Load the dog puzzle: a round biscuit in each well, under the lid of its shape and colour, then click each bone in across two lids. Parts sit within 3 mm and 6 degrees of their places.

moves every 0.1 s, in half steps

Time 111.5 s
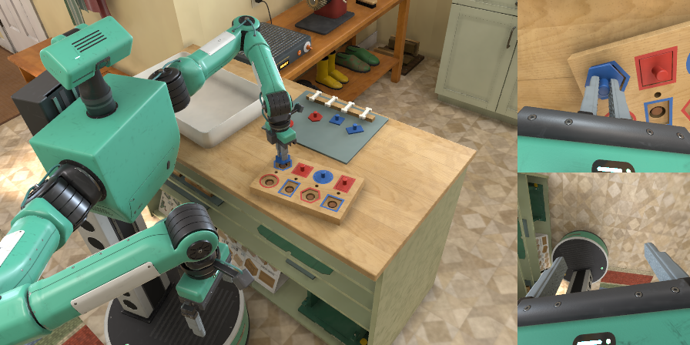C543 R462692362501600500461500408110e375653331 L497756534500600501555501416014e473682622

L496510490e514490486
L499502499e506498497
Le501502499
hold
hold
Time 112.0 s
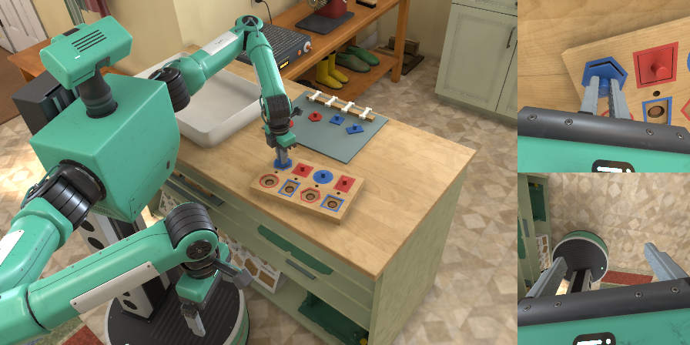C543 R462692362501600500461500408110e375653331 L496757533500600501556500417014e475681621

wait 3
L500500503
hold
hold
L497498500
hold
hold
L499500499
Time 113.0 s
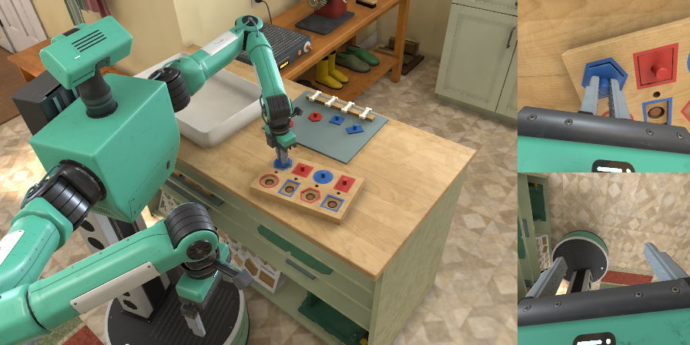C543 R462692362501600500461500408110e375653331 L496757533500600501555501417014e475681621

L499502499
L497506500
L497508500
L497508500
L499506501
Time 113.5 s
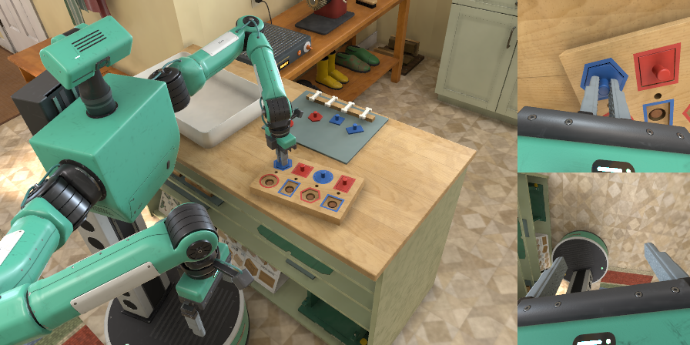C543 R462692362501600500461500408110e375653331 L496759533500600501555501417014e475682620

L499504501
L499502501
hold
hold
L499500501500498500514
hold
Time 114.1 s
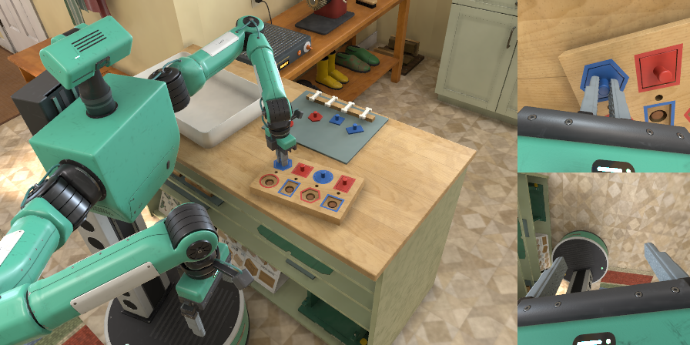C543 R462692362501600500461500408110e375653331 L496760533500600500556500417014e475682621

hold
hold
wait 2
L500484503
L508472512
L530476538500502500500
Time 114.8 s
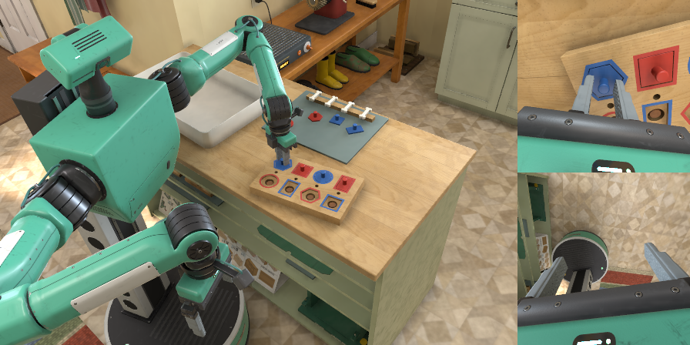C543 R462692362501600500461500408110e375653331 L497757534500600500556500417028e474681622

L555488564
L569496581
L573498585
L573498585500502500500
L572498584
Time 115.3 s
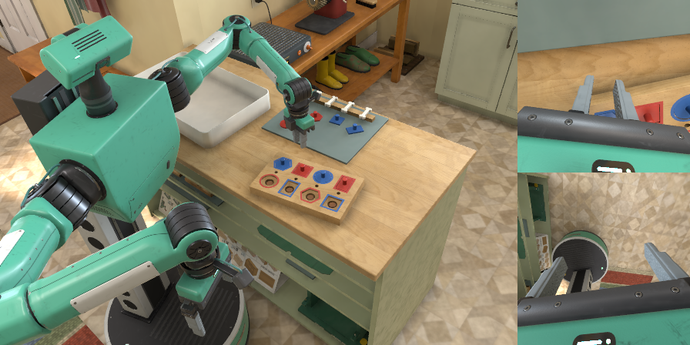C543 R462692362501600500461500408110e375653331 L513756551500600500555500417028e463683629

L573498585
L574498587
L574498584
L574498584500502497500
L573498582
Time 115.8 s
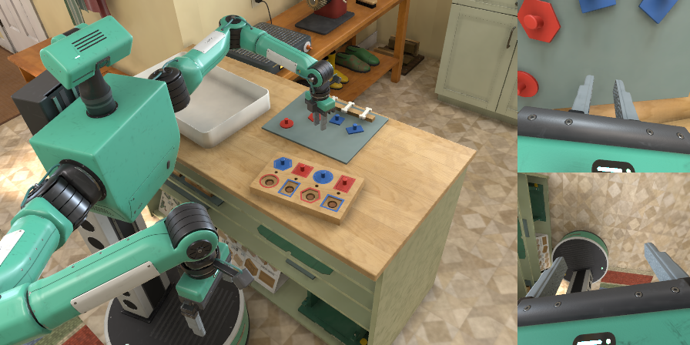C543 R462692362501600500461500408110e375653331 L532756574499600500555500416028e460683630

L570500582
L563502572
L554504559500502500500
L536506540
L521508525
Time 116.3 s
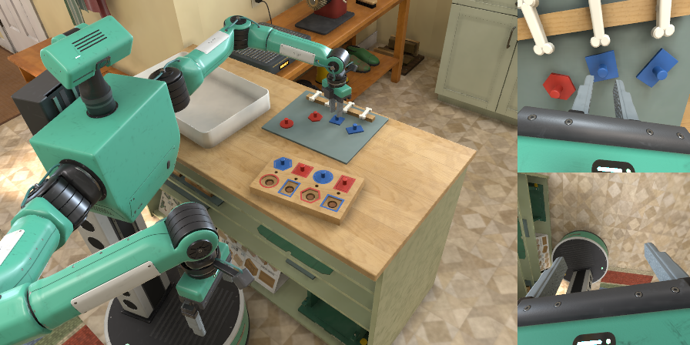C543 R462692362501600500461500408110e375653331 L550757594499600499553500415028e465683628

Re503502500 L508504512e510492493
hold
hold
hold
hold
hold
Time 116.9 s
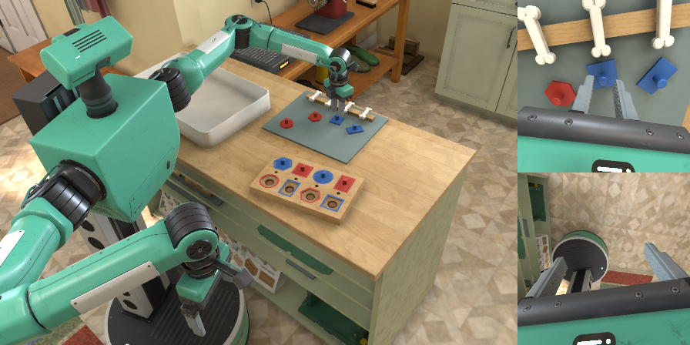C543 R462692362501600500461500408110e375653331 L551758595500600500553500415028e466682627

L497498497
hold
hold
hold
L496508498
L493518498
